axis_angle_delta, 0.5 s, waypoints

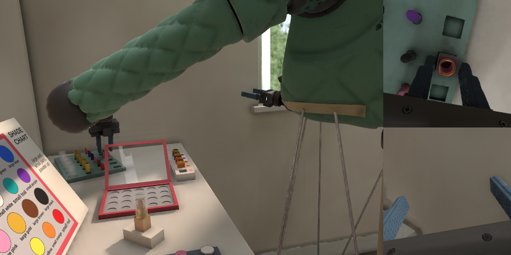R 510 -449 1004, 99 -2 17, -2 -100 1, 110. L 900 95 829, 23 -10 -97, -41 -91 0, 33. Base. Camera -110 883 1155, 57 -79 -20, -82 -58 -5

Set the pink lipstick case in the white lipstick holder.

right position: 0.0 0.0 0.0
left position: 0.1 0.0 -1.1; rotation: 0.10 -0.12 0.99 0.5; gripper: 1.8
base: 0.0 0.0 0.0
